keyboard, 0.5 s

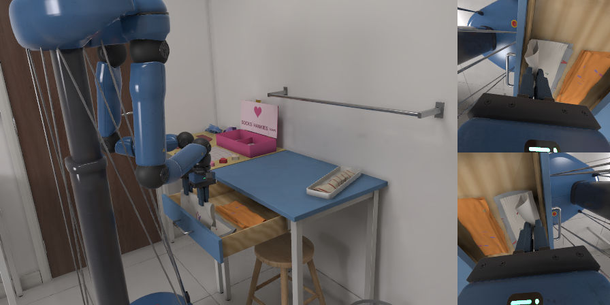R -143 603 1356, -4 100 -3, -85 -5 -53, 9. L -215 604 1474, -4 100 -3, 85 5 52, 9. Base. Camera 1431, -2 29 96, 100 7 0

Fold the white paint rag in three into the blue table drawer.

R> x1 L> x2
